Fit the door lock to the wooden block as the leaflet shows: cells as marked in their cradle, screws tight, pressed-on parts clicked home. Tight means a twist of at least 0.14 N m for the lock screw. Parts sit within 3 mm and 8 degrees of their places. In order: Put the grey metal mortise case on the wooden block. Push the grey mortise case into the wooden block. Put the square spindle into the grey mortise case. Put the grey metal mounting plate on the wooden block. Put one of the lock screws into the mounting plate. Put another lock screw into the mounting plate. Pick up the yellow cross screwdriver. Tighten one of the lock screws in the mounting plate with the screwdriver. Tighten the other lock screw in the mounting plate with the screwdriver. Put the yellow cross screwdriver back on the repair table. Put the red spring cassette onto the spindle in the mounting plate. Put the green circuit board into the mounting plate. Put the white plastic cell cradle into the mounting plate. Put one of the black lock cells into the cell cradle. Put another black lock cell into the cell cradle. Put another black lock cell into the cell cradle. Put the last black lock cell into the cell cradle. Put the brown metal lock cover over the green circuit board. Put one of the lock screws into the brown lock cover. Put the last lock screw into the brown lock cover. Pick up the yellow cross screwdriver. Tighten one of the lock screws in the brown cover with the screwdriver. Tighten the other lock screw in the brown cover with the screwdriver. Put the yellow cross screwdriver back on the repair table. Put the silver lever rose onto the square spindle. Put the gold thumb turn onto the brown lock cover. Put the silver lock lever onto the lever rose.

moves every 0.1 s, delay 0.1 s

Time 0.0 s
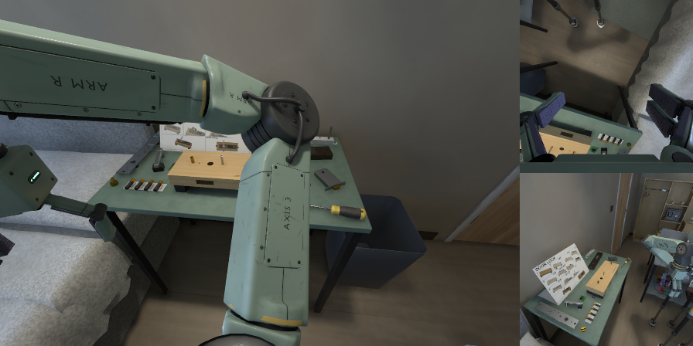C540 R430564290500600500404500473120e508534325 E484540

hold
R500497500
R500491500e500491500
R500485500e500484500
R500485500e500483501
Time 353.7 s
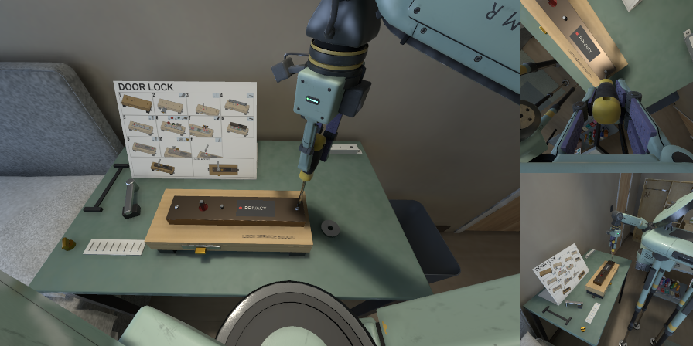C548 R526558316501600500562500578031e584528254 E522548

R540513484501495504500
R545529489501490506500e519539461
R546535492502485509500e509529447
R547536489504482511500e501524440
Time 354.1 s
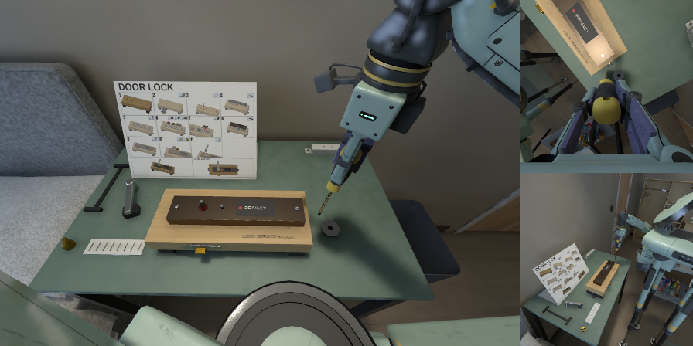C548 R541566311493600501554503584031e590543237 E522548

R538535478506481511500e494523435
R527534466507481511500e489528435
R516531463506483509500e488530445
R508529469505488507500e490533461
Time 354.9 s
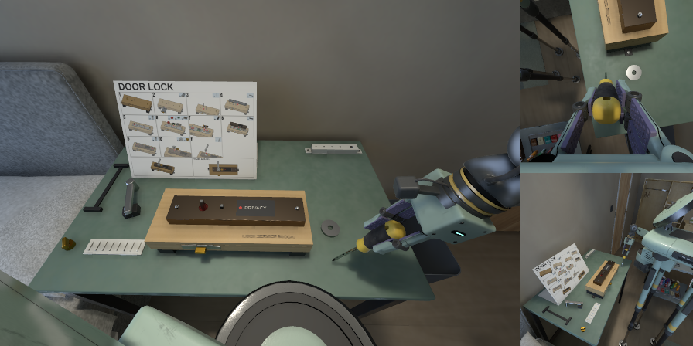C548 R557591293470595506519500598031e586563205 E522548

hold
hold
R505505500
R511511499
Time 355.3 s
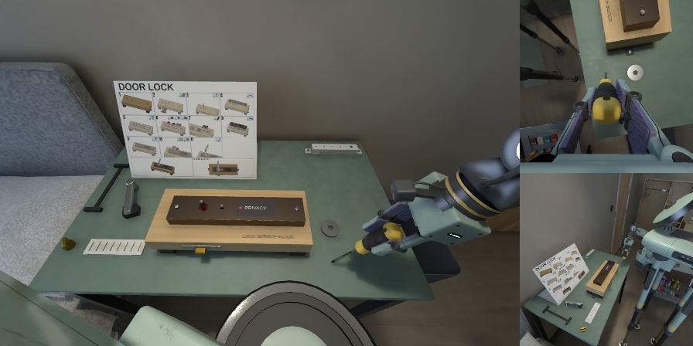C548 R558592293470595506519500598031e586564205 E522548

R519514496e494500489
R525516494e491494486
R526521494499501497500e494502489
R526524495499500494500e497507494
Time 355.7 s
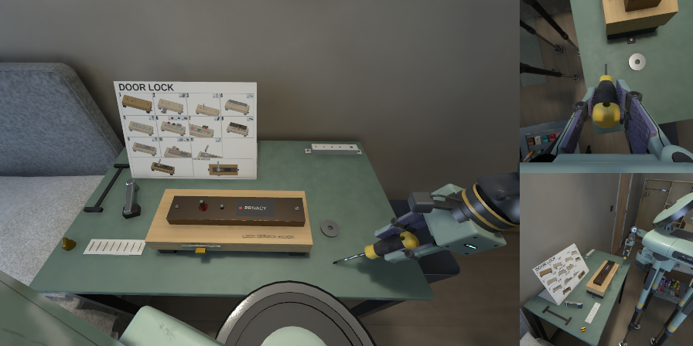C548 R569600291471595506520500598031e583565201 E522548

R525525496498500492500e498505495
R522525496498500490500
R519528496498500489500
R517529496498500489500
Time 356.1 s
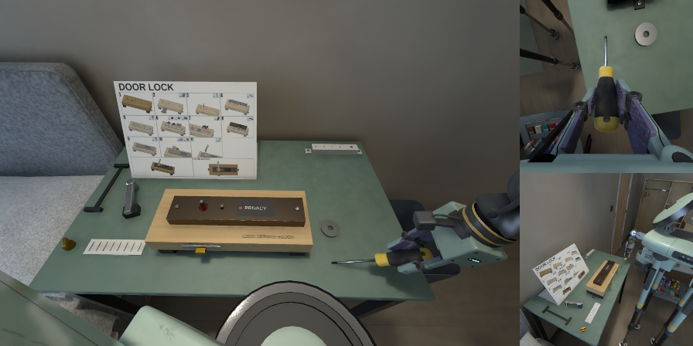C548 R578611289483598503520500598031e583568199 E522548

R514530497498500489500
R510529498498500490500
R507524499499500492500
R504518499499500494500
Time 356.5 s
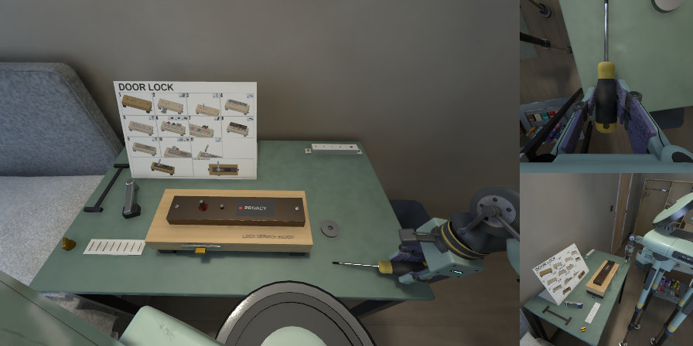C548 R583623288495600501520500598031e582571198 E522548

R502514499499500495500
R502511500500500495500
R501507500
hold
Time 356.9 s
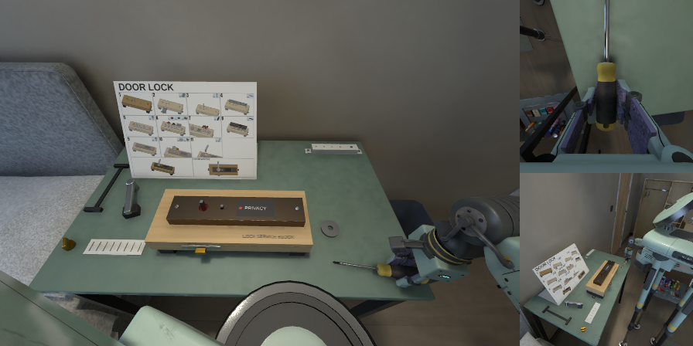C548 R583627288499600501519499598031e582572198 E522548

hold
hold
R500500500499500499515
hold
hold
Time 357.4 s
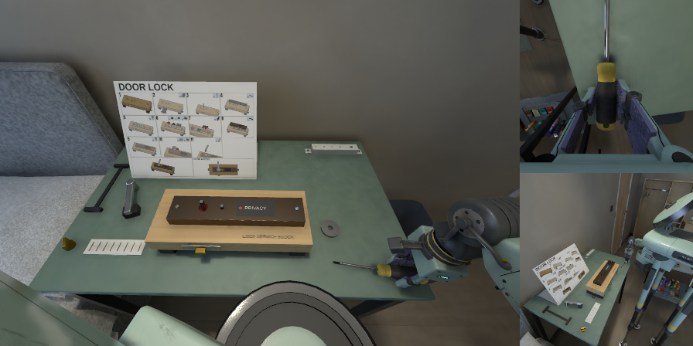C548 R583627288500600500520500598039e582572198 E522548

R500500500500500500500
hold
hold
hold
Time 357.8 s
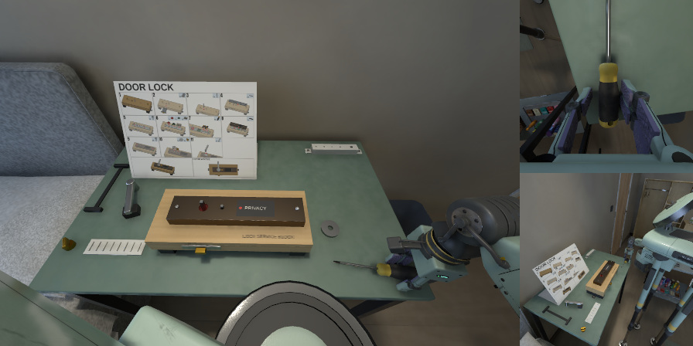C548 R583627288500600500520500598046e582572198 E522548

hold
R500492500
R499483501
R494473506500501500500
R487468513500503500500
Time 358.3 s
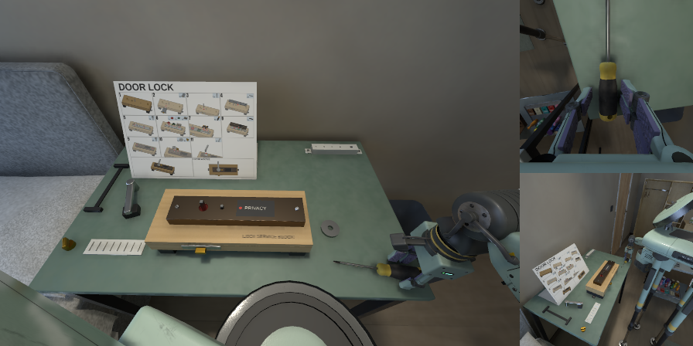C548 R582620289500600500520500598046e583568199 E522548

R476471522500505500500
R467479530500507501518
R462485536500508501500
R462490536500508500500
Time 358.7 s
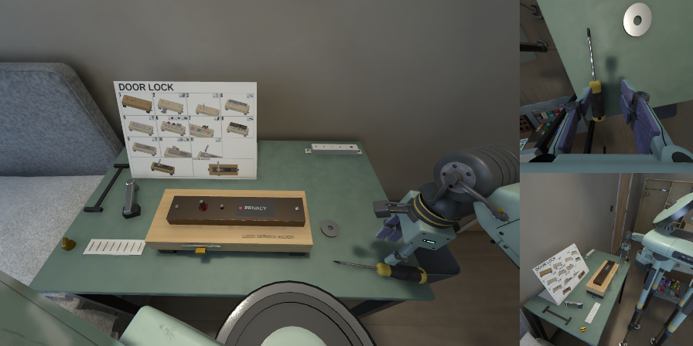C548 R569610301500600500529500596050e589558213 E522548

R463495535500508500500
R467500531500507501500
R474508524501505501500
R481515518501504500500
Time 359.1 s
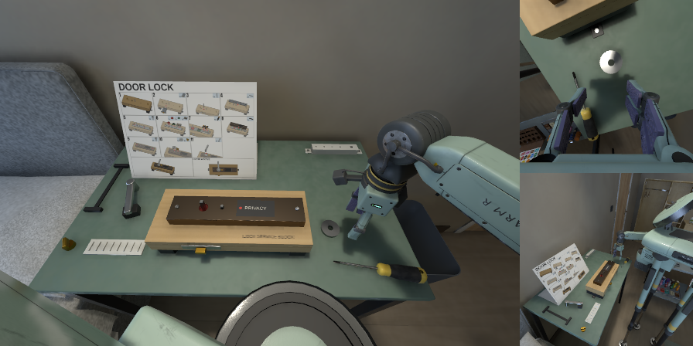C548 R555610314500600500539500592064e593552233 E522548

R489517510
R496516504
R500510500
hold
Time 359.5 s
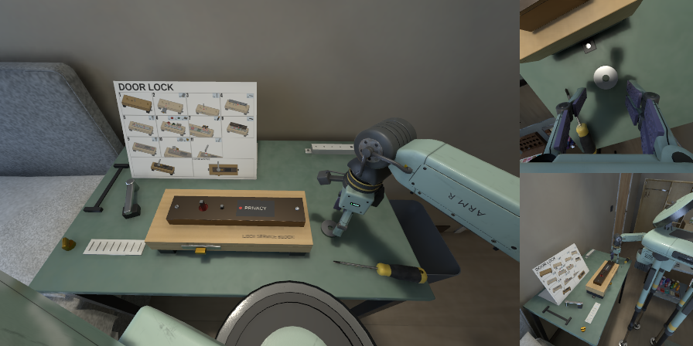C548 R552616317500600500541500591064e594553237 E522548

hold
hold
R496505502
R493511503500500501500
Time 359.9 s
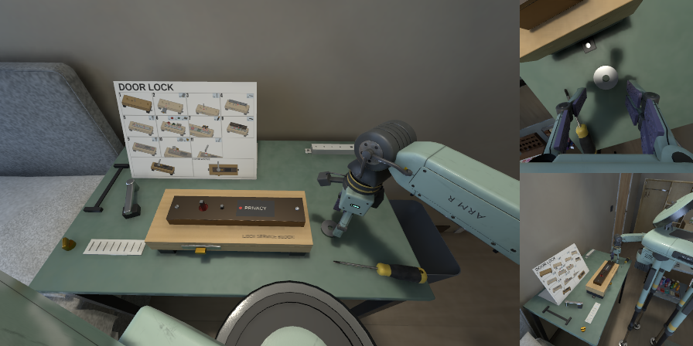C548 R552617317500600500541500591064e594554237 E522548

R493518503
R496521502
R498520500
R499515500
